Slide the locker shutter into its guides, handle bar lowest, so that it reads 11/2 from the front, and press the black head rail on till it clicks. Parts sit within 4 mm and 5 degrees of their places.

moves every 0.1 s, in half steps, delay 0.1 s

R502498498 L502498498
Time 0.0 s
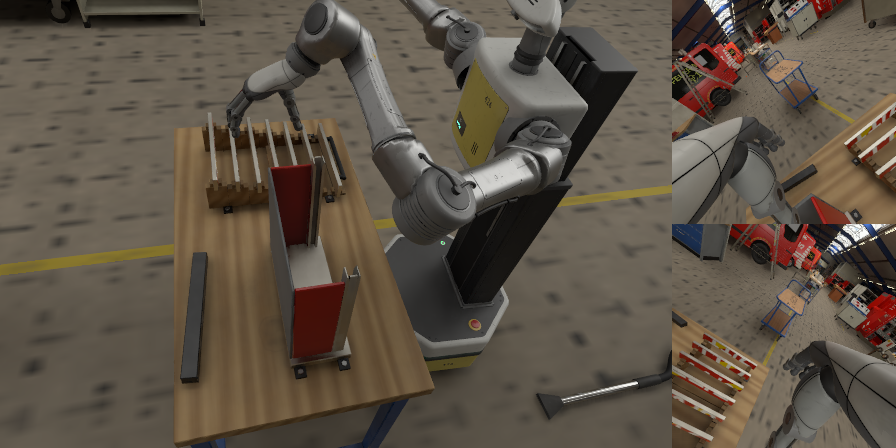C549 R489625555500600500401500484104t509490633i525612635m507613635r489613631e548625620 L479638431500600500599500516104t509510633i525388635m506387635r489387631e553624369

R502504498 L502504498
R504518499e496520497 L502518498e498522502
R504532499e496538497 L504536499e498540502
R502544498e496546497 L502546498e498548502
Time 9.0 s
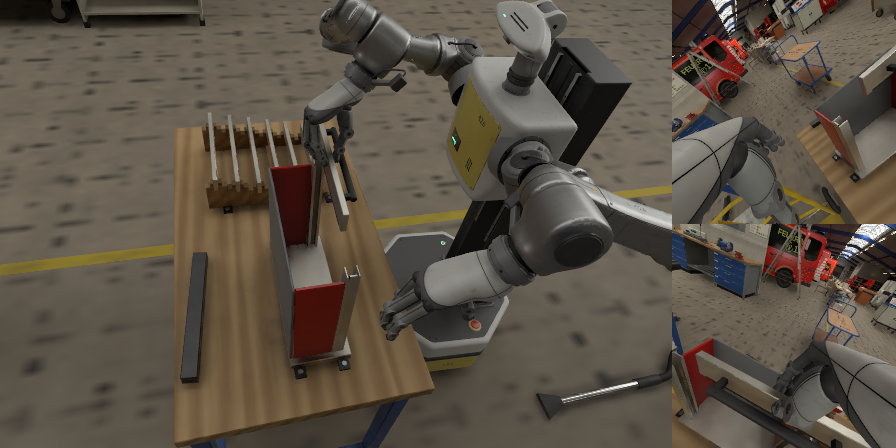C549 R511644413507597476404501473006t516537634i526559635m506559635r488558631e519627515 L548641330500600500599500516104t509510633i525388635m506387635r489387631e655618349

R520504422t504536483i495479489e539480433
R514500450t504536483
R508498477t504536483 L501496504
R503498496t504535483i497478490r501497499
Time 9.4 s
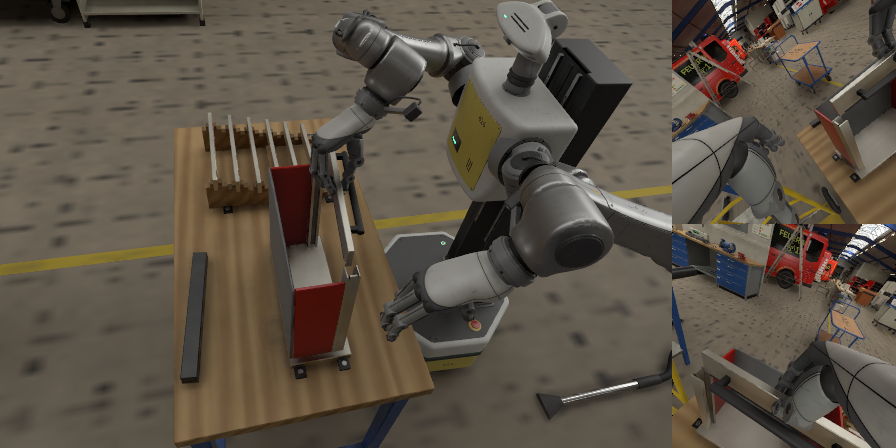C549 R515645397507597476404500473006t516537634i523560635m506559635r488557631e528623499 L548641330500600500599500516104t509510633i525388635m506387635r489387631e655618349

Rt504535483
Rt504535483
R502498502498500500500t504536483i494479489
R497502504492494499500t504536483
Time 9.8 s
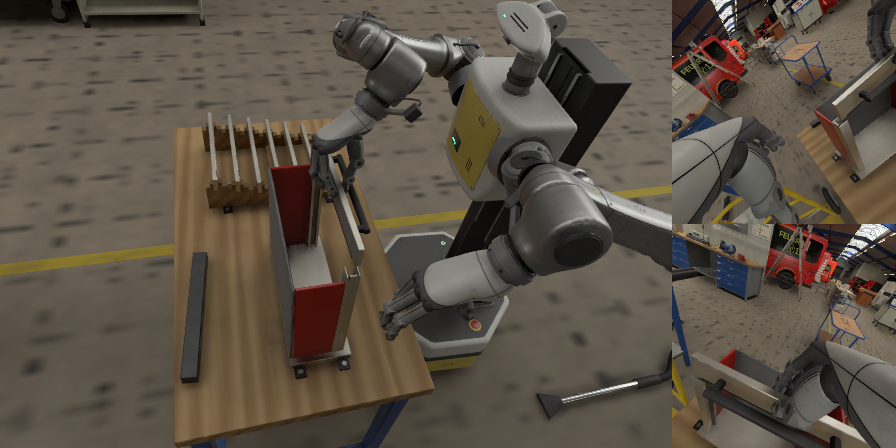C549 R515645397507597475404500473006t516537634i527558635m506559635r489559632e527623500 L548641330500600500599500516104t509510633i525388635m506387635r489387631e655618349

R493506507486488498500t504536483
R494510509488492496500t504536483
R499514506t504536483
R504516501500498500500t504536483
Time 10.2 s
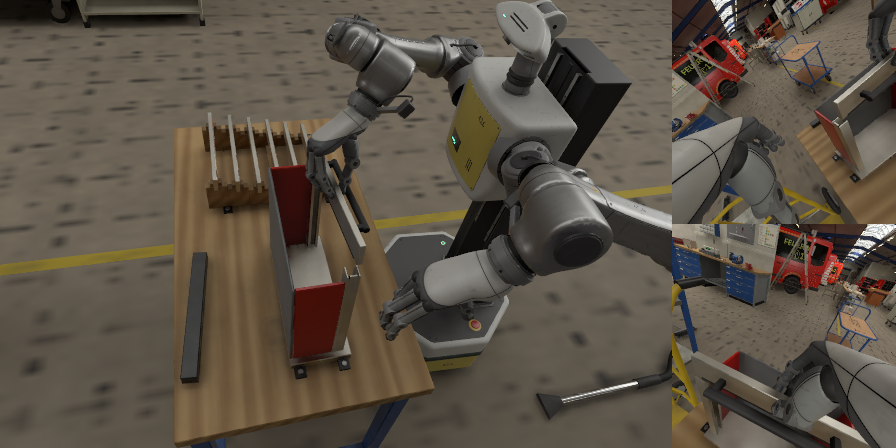C549 R514647397510594469405500468006t516537634i527558635m506559635r489559632e523628504 L548641330500600500599500516104t509510633i525388635m506387635r489387631e655618349

R504520501t504536483
R501526504t504536483
R501532504t504536483m500492496
R499532504t504536483i495482492
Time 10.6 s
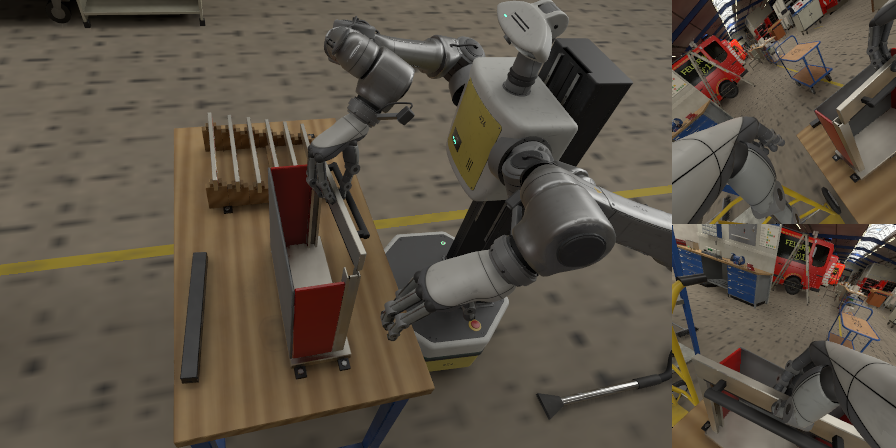C549 R514650397510594468405499467005t516537634i527559635m506559634r489559631e522630504 L549641330500600500599500516104t509510633i525388635m506387635r489387631e655618349

R498530502t504535483
Rt504536483
Rt504536483i491484493
Rt505537483
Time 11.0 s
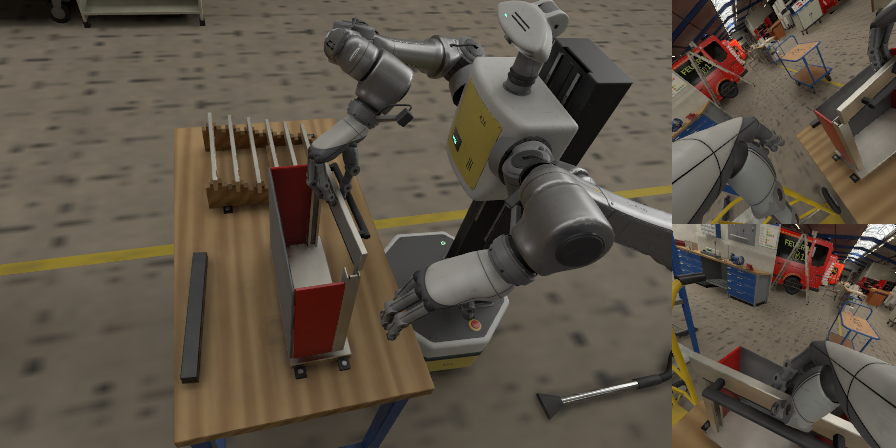C549 R514652398510594468405499468006t516536634i531558634m507559634r489559631e522631505 L548641330500600500599500516104t509510633i525388635m506387635r489387631e655618348

R500512500t504536483i492483492
R500500502t504534484i497480491
R500490502t504534484
R502480502t504534484
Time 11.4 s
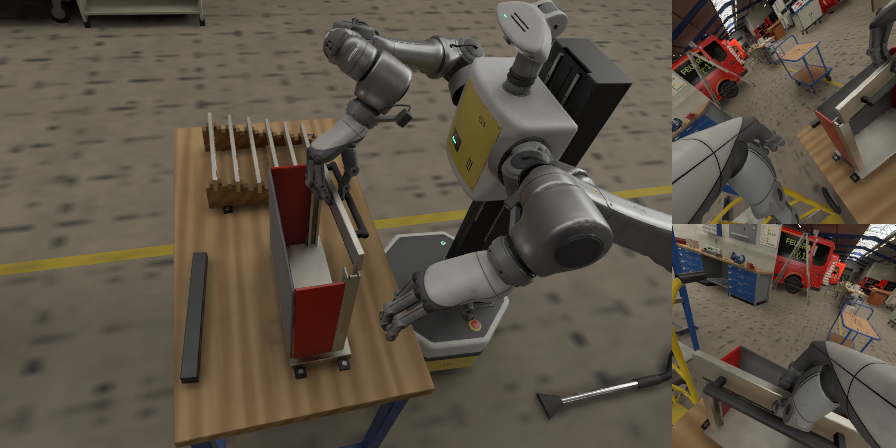C549 R514652397510595469406500467006t517538633i522561635m507560635r489560632e522630505 L548641330500600500599500516104t509510633i525388635m506387635r489387631e655619348

R506480503t504534484i499479490
Rt504534484
Rt504534484
Rt504535484i492483492r500492497
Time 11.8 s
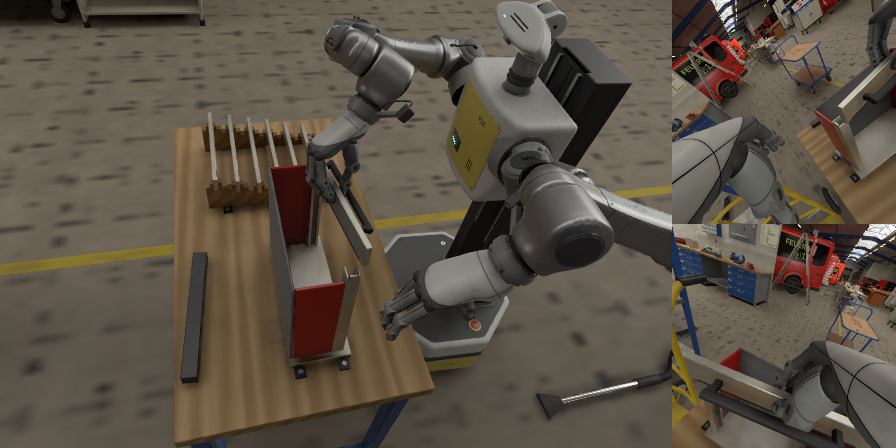C549 R514649397510595469405500467006t516537634i530558635m507560635r489561632e523629504 L548641330500600500599500516104t509510633i525388635m506387635r489387631e655618349

R499498504500502500500t505536483
R501494504502510498500t505536483i492483491
R503492505505516497500t505536483i495480490
R503490505505518497500t505535483
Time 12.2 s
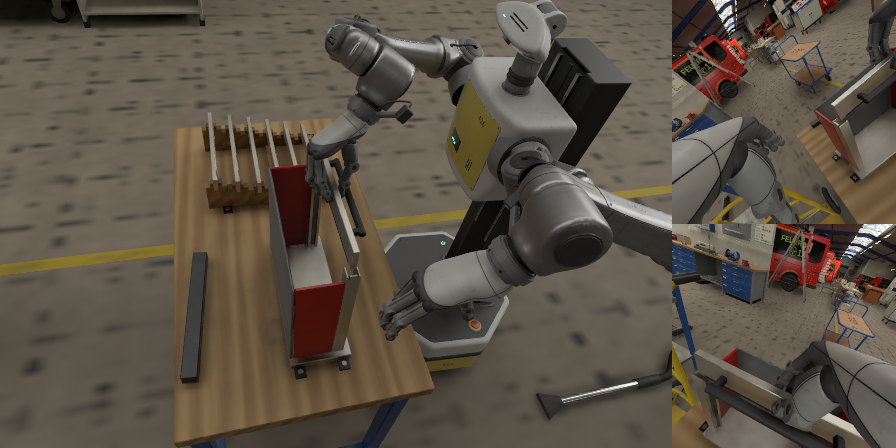C549 R514649397510595470404501472006t516538634i527560635m507560635r489559632e524628504 L548641330500600500599500516104t509510633i525388635m506387635r489387631e655618349

R501492506505518497500t505535483
R501502504502512498500t505535483i503480491r500498499
R502510502t505536483
R501516504t505535483e495520495
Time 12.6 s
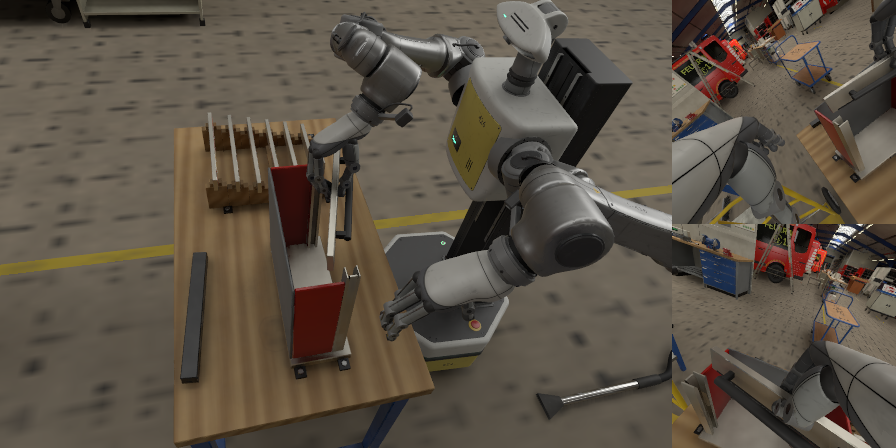C549 R514649398508595471402503482005t517538634i518560635m506559634r489556630e526625501 L548641330500600500599500516104t509510633i525388635m506387635r489387631e655618349

R503520505t505535483
R504528503t504535483
R502528502t504535483
R502518502t504535483i503479491r500499500
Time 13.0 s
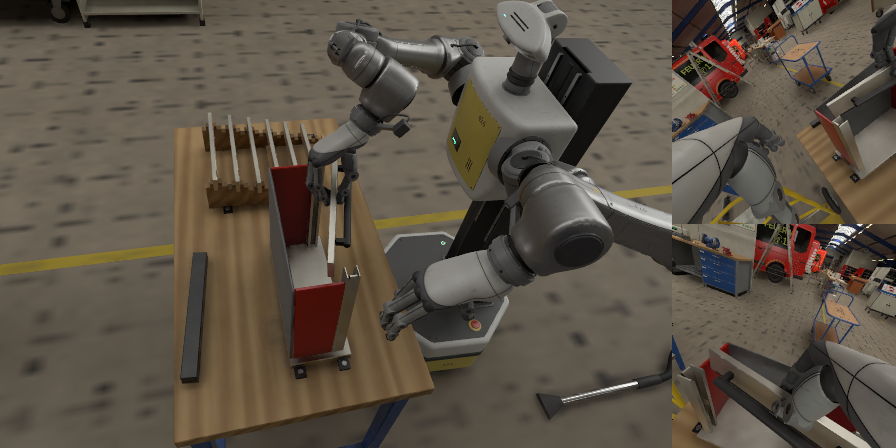C549 R514656398508595471402503482006t517538634i518561635m506559634r489556631e524630501 L548641330500600500599500516104t509510633i525388635m506387635r489387631e655618349

Rt504535483
Rt504535483
Rt504535483
Rt503535483m499491495r499498499
Rt503535483
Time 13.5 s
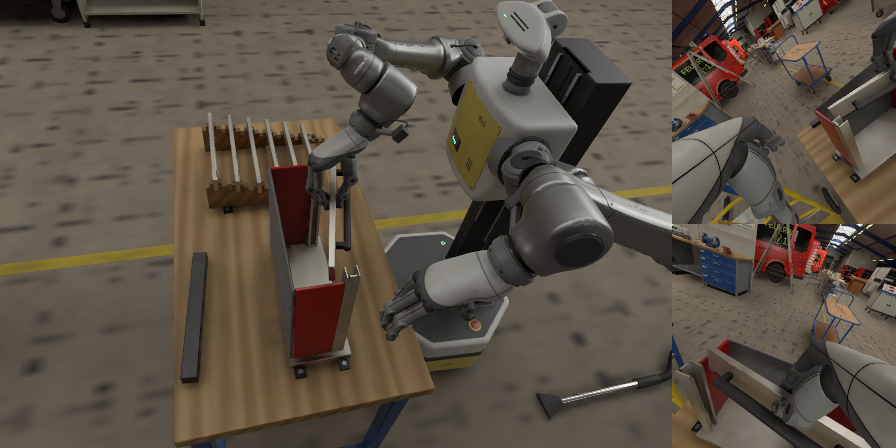C549 R514657398508595471402503482006t517538634i519561635m507560635r489557631e524630501 L548641330500600500599500516104t509510633i525388635m506387635r489387631e655618349

R501488504t503535483
R503474505t503535483
R504460503t503535483i503478490
R502452502t502535483
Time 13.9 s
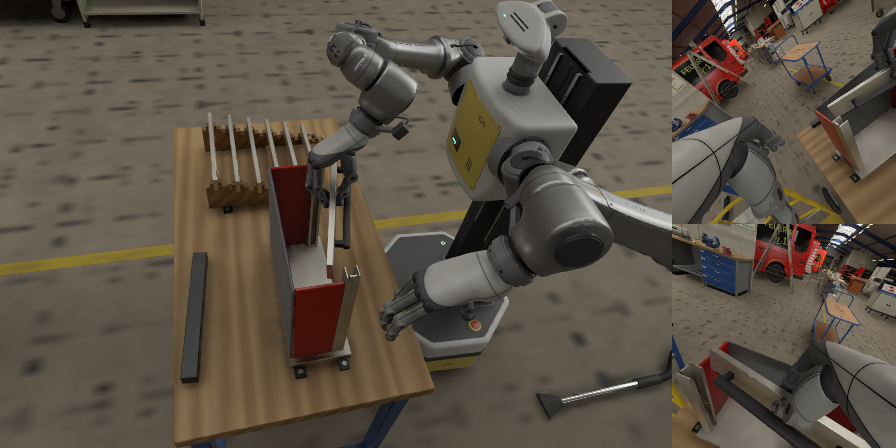C549 R514653398508595471402503482005t517538634i518561635m505559634r488556631e525628501 L548641330500600500599500516104t509510633i525388635m506387635r489387631e655618349

R504458503500498502500t502535483
R503474505498492502500t502535483
R501486504495488503500t502535483
R501496504493488503500t502535483i503477490r500499500
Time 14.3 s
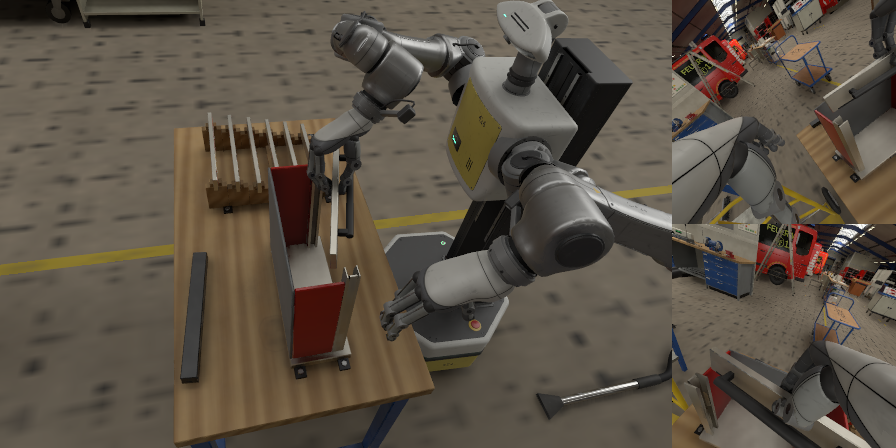C549 R514647398508595471402503480005t517538634i518561635m505559634r488556631e526625501 L548641330500600500599500516104t509510633i525388635m506387635r489387631e655618349

R504502503493488503500t501535483
R504502503495488505500t501535483
R506502503495486505500t501535483i501478490
R506502503493486503500t501535483i500479490r501497499
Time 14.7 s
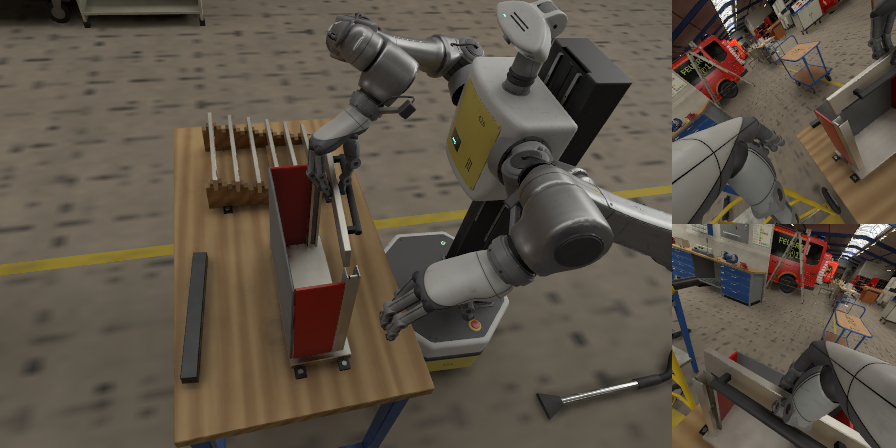C549 R514647398508594468404498471006t517538634i521561635m506559634r488557632e523627504 L548641330500600500599500516104t509510633i525388635m506387635r489387631e655618349

R504502503493488503500t501535483
R501502504495490503500t500535483
R503500505498492502500t501536483i494486494r500492497
R504498503t501536483i492489496m500491496
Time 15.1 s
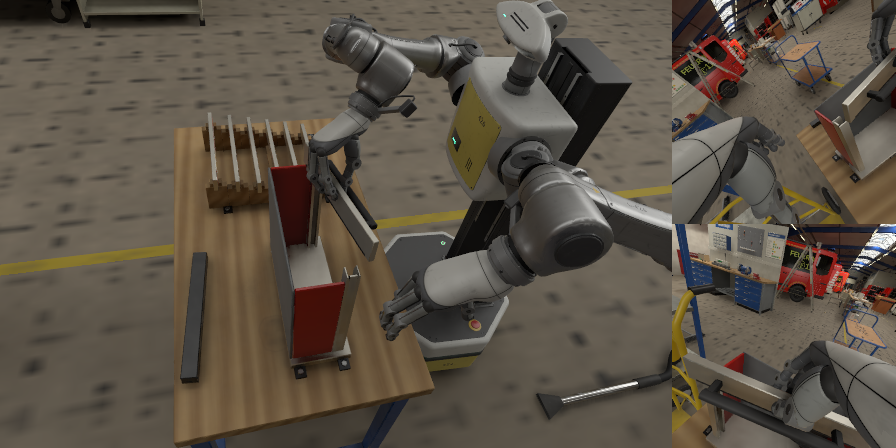C549 R514648398509593465408494461006t516537634i530557634m506560634r489561633e521631508 L548641330500600500599500516104t509510633i525388635m506387635r489387631e655618349

Rt501536483i493488495
Rt501536483i495482492
Rt501534483i496479490r500495498
R501498504t500531486i496481492
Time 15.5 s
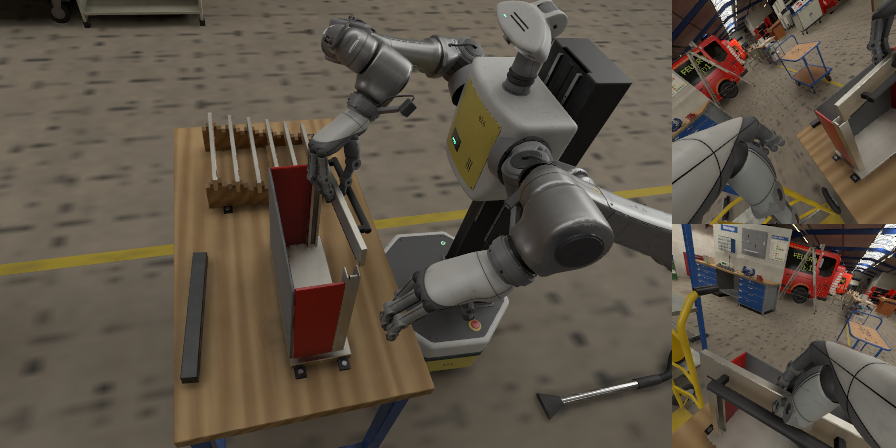C549 R514648398509593465408494460006t517539634i526562636m506560635r489558632e521631508 L548641330500600500599500516104t509510633i525388635m506387635r489387631e655618349

R501500504498502502500t500529487i497482492m500492496
R501500504498506502500t499528488i498483493m500493497r500496498
R504500503500506502500t499527489i498484493
R504500503500506502500t499526489m500494497
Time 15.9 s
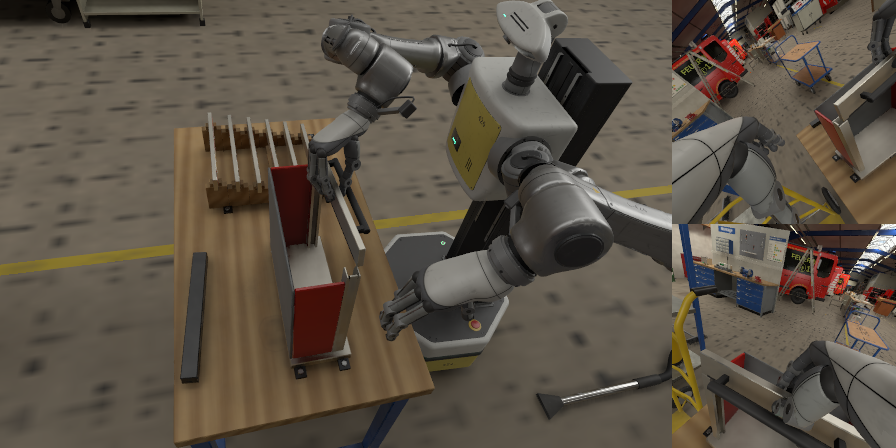C549 R514649398508593464408493462006t517538634i525561636m506560635r488558632e520631508 L548641330500600500599500516104t509510633i525388635m506387635r489387631e655618349

R503500505499506504500t499525490i498485494r501497499
R501500504499508504500t499525490
R503500505500506502500t499525490
R504500503500504500500t499524490
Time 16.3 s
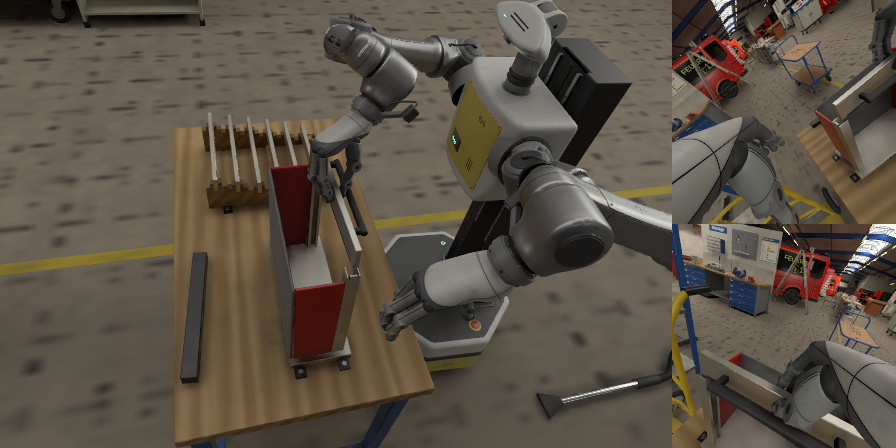C549 R514649398504593464406491467006t516538634i525561636m506560635r489558632e521630508 L548641330500600500599500516104t509510633i525388635m506387635r489387631e655618349

Rt499524490
Rt499524490r500496498
R501496504t499524490
Rt499524490
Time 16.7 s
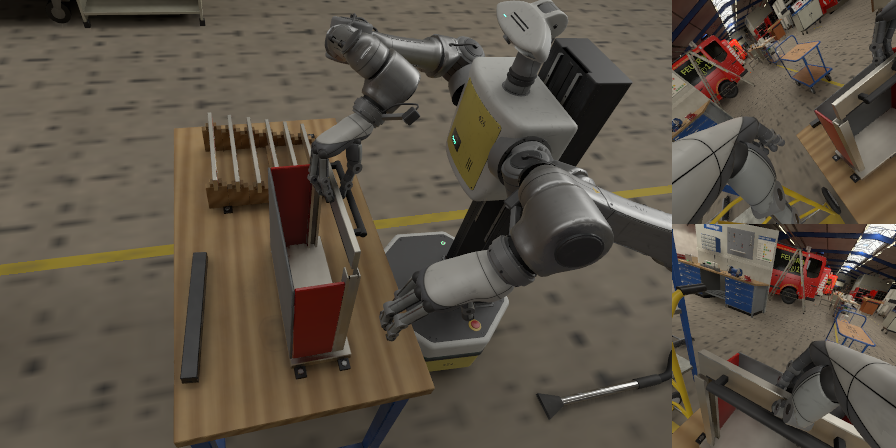C549 R514650398503593464405491469006t516538634i525561636m506560635r489558632e521629507 L548641330500600500599500516104t509510633i525388635m506387635r489387631e655618349

Rt499524490
R502498502t499524490m500495498r500497499
R502506502t499524490e499514494
R502516502500502498500t499524490
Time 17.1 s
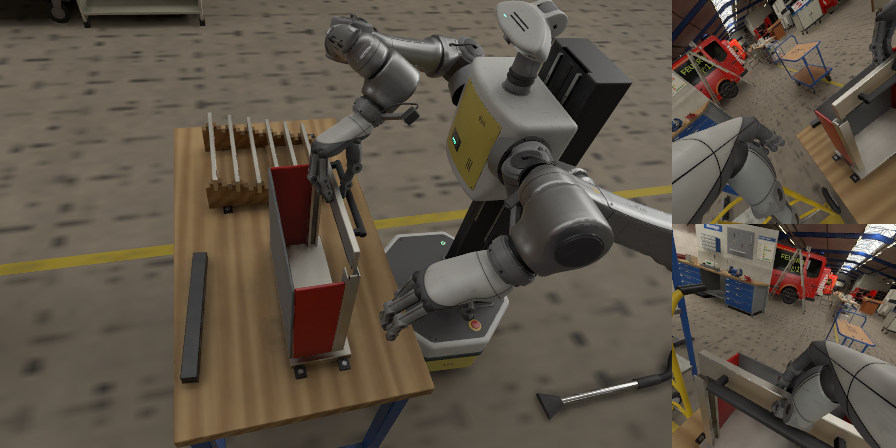C549 R514650398503593464405491469006t516538634i525561636m507560635r489558632e521629507 L548641330500600500599500516104t509510633i525388635m506387635r489387631e655618349

R502524502t499524491r500496498
R502524502t499524491
R502514502t499524491
Rt499524491r500497499
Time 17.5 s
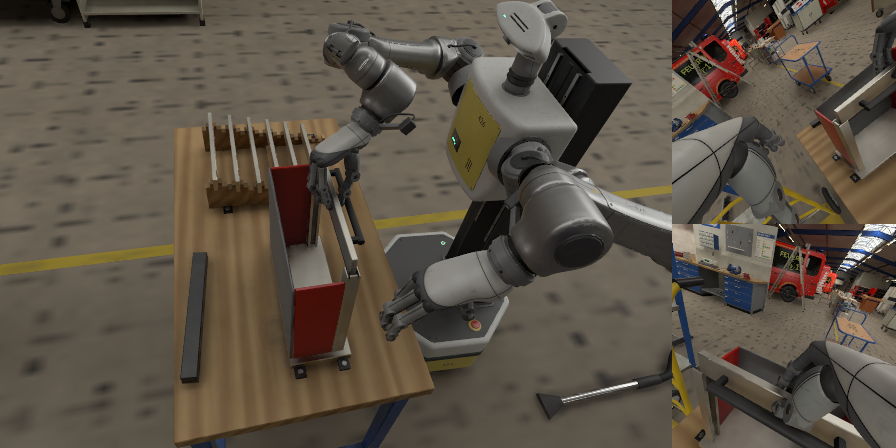C549 R514656398504593464405492470007t516538634i525561636m507560635r488558632e520633507 L548641330500600500599500516104t509510633i525388635m506387635r489387631e655618349

Rt500525490
R503496505t500525490
R501500504t500525490
R501514504500500498500t500524491i497485494r501496498
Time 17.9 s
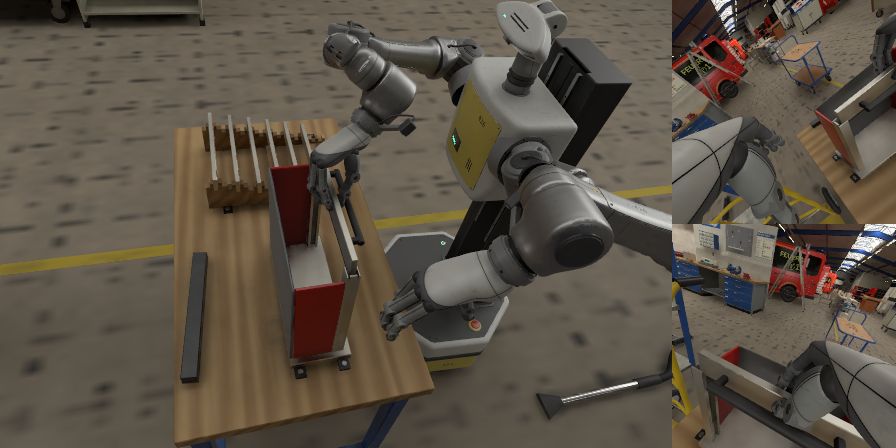C549 R514656398504593464405492470007t516538634i525561636m507560635r488558632e520633507 L548641330500600500599500516104t509510633i525388635m506387635r489387631e655618349

R502534502t500524491
R502560502500500498500t500524491
R502584502t500525490r500497499
R504596503t500525490e490560500
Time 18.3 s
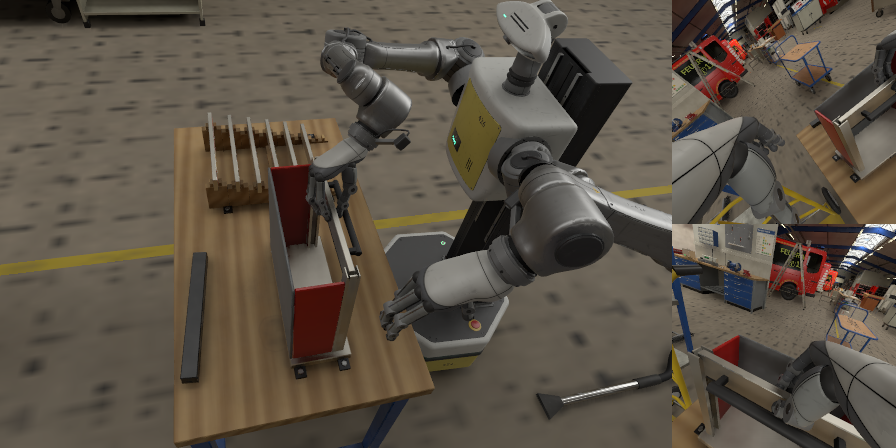C549 R514669398505593464405494470007t516538634i525561636m507560635r489558632e518641508 L548641330500600500599500516104t509510633i525388635m506387635r489387631e655618349

R504596503t500525490e492564501
R502598502t500525490e494564501 Le496498497
R502596502t500525490e494560499
R503596505t500525490e498558500 Le498498498
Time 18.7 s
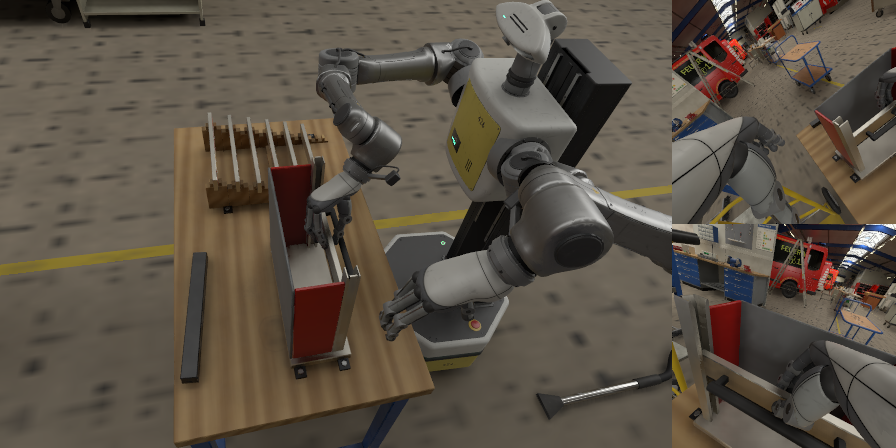C549 R514689397505593464405494469007t516538634i525561636m507560635r489558632e517651509 L548641330500600500599500516104t509510633i525388635m506387635r489387631e655619348

R503598505t500525490e500560502
R502598502t500525490e502558500
R502596502t500525490e504556501
R501586504t500525490e507552497
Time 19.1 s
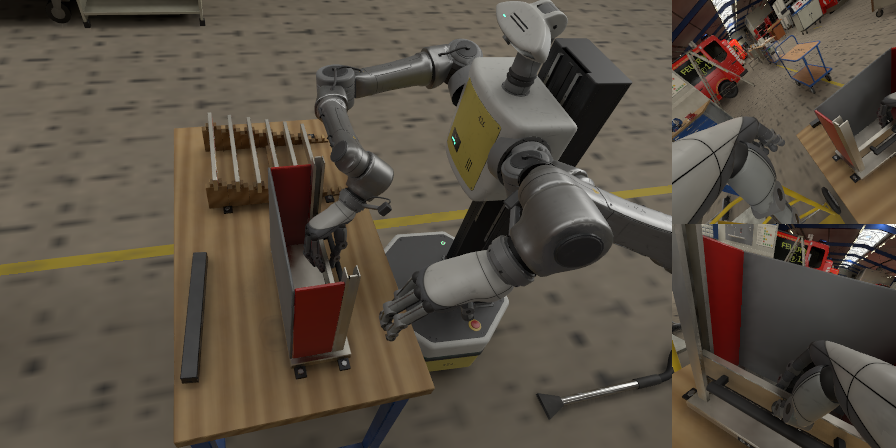C549 R514711398505593464405494469007t516538634i525561636m507560635r489558632e516664509 L548641330500600500599500516104t509510633i525388635m506387635r489387631e655619348

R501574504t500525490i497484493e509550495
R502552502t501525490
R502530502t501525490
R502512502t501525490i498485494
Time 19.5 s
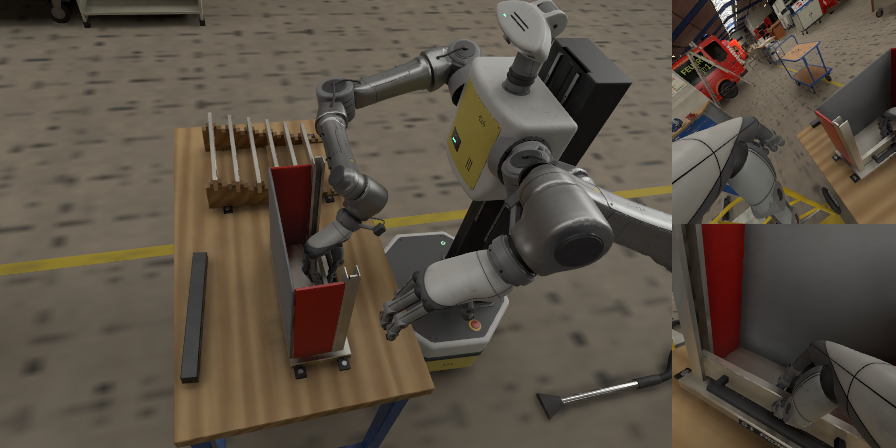C549 R514727398505593464405494469006t516538634i524561635m507560635r489558632e518675510 L548641330500600500599500516104t509510633i525388635m506387635r489387631e655618348

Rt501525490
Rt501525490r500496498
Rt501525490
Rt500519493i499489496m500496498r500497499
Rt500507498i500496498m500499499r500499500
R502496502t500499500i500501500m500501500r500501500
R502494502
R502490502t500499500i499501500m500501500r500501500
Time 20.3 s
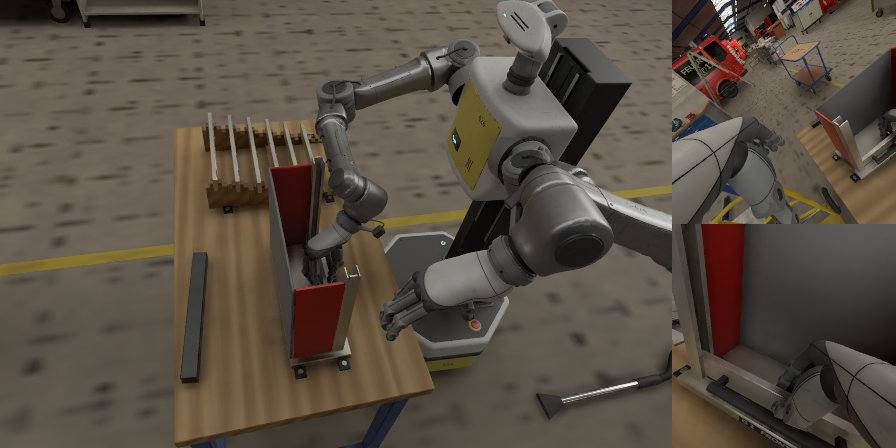C549 R514727398505593464405494470008t516537634i524562636m507561635r489559632e518675510 L548641330500600500599500516104t509510633i525388635m506387635r489387631e655618348

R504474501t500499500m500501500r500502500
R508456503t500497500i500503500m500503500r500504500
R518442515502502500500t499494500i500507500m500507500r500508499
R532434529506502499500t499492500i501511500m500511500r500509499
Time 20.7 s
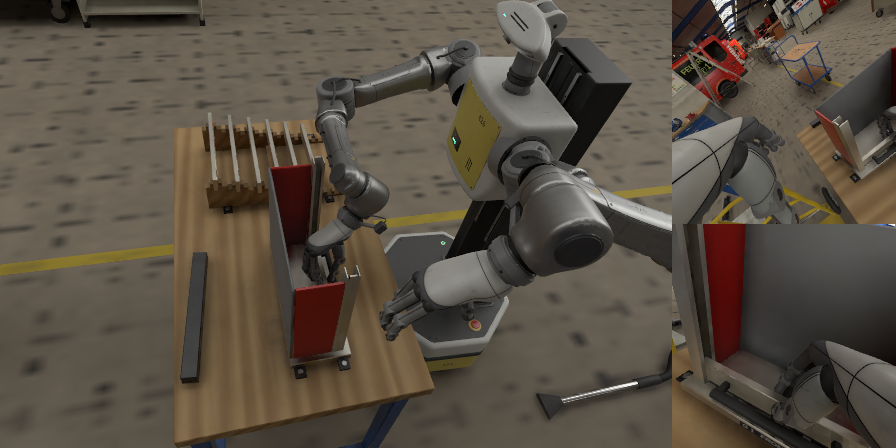C549 R515722398505593464405494470012t516535634i524564636m507563635r489561632e517672510 L548641330500600500599500516104t509510633i525388635m506387635r489387631e655618348

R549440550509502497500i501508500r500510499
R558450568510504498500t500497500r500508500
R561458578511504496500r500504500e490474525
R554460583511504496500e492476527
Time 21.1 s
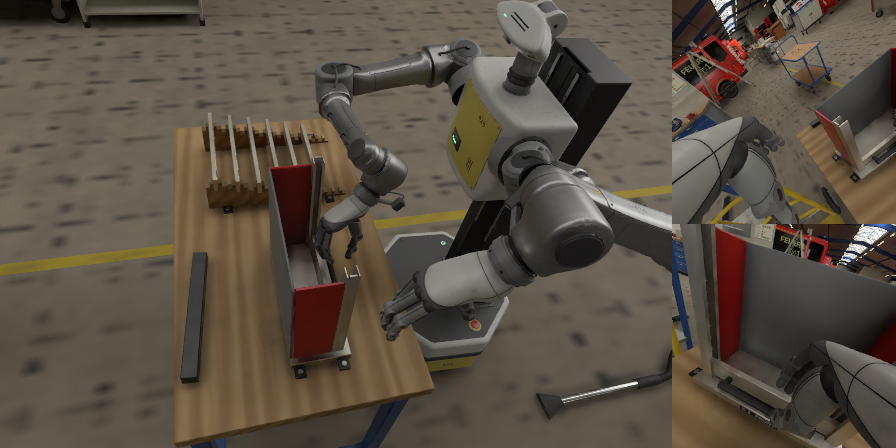C549 R524710408505595469404496472030t515527634i525573636m507574635r489573631e515662513 L548641330500600500599500516104t509510633i525388635m506387635r489387631e655618348

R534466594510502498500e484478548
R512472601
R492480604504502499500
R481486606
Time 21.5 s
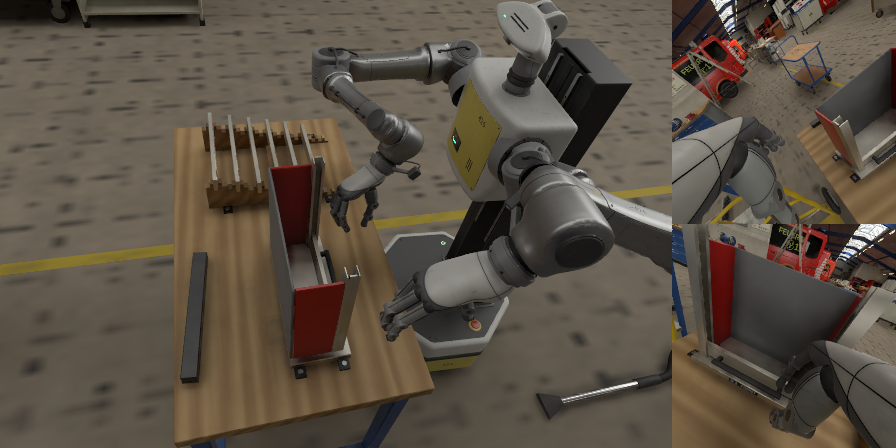C549 R531702428506596474404499473030t515527634i525573636m507574635r489574631e511658525 L548641330500600500599500516104t509510633i525388635m506387635r489387631e655619348

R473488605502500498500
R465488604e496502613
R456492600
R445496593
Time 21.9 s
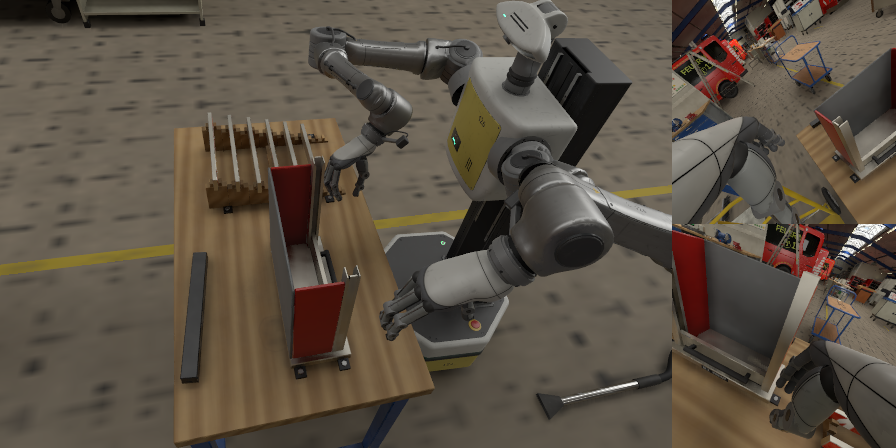C549 R525700450506597475404499474030t515527634i525573636m507574635r489574631e509656548 L548641330500600500599500516104t509510633i525388635m506387635r489387631e655618348

R434502585
R429504580
R425504577
R423504575
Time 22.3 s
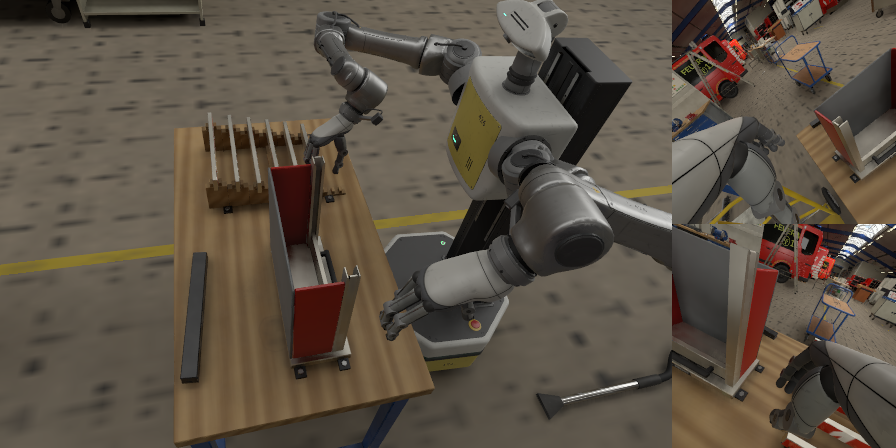C549 R509700471507597475404500474030t515527634i525573636m507574635r489574631e515657579 L548641330500600500599500516104t509510633i525388635m506387635r489387631e655618348

R423504575
R424504573
R424504573
R425506575
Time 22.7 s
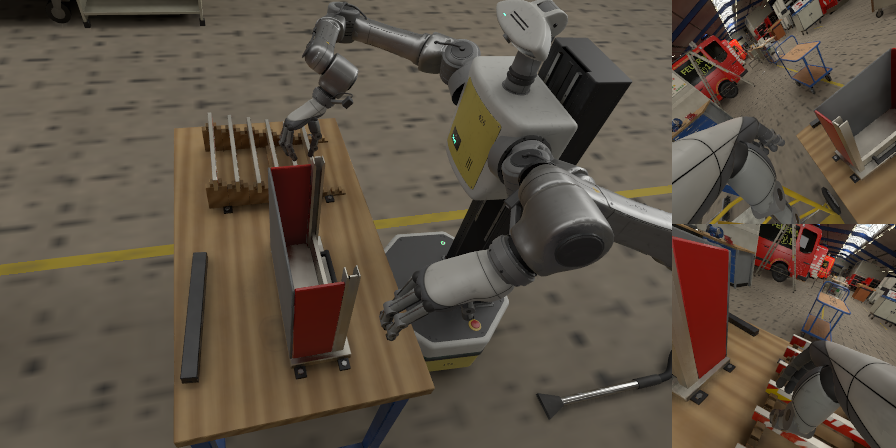C549 R494701485507597475404500473030t515527634i525573636m507574635r489574631e521658592 L548641330500600500599500516104t509510633i525388635m506387635r489387631e655618348

R430512572
R439520569
R456532558
R475542545
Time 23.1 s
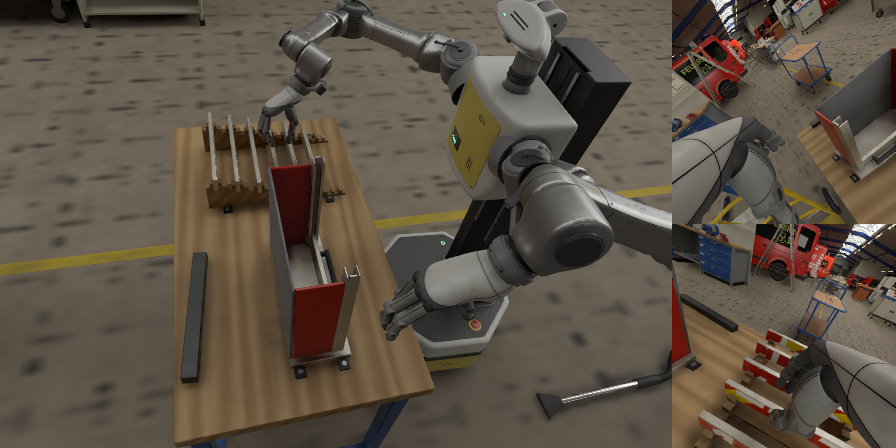C549 R478704500507597475404500473030t515527634i525573636m507574635r489574631e528659602 L548641330500600500599500516104t509510633i525388635m506387635r489387631e655618348

R489542531
R496534524
R498518514
R501506504
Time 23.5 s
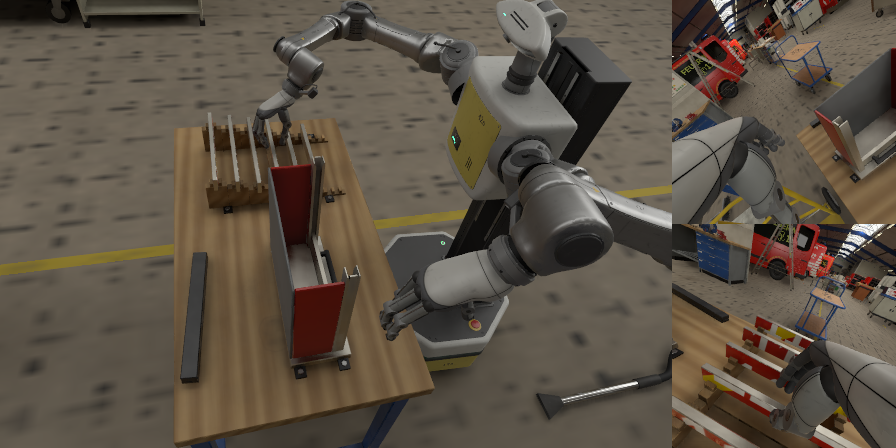C549 R474713508507597475404500474030t515527634i525573636m507574635r489574631e532663607 L548641330500600500599500516104t509510633i525388635m506387635r489387631e655618348

R502500500
hold
Rt500502500i500497500m499498500r500499500
R502508500t501505500i500494500m499495500r500495500
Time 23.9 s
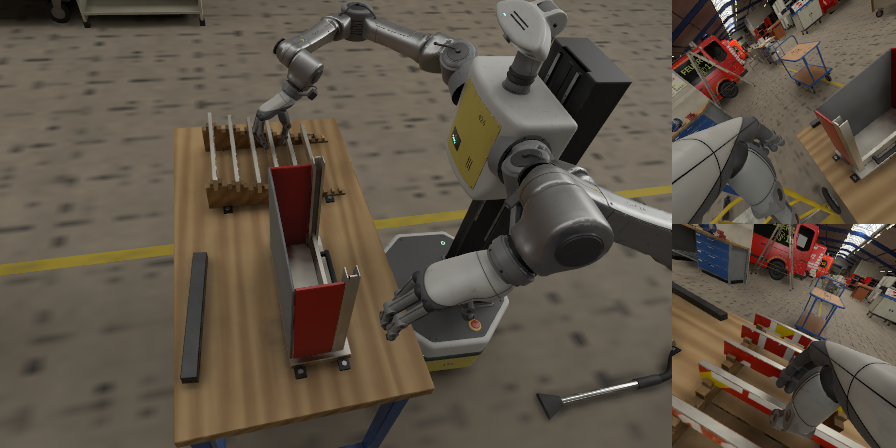C549 R474714508507597475403500474030t515527634i525573636m507574635r489574631e532664607 L548641330500600500599500516104t509510633i525388635m506387635r489387631e655618348

R502518500t501505500
R500528500t501505500i500494500m500495500r500495500
R500534502t501504500i500494500m500495500r500495500
R500532502t501504500i500494500m500495500r500495500
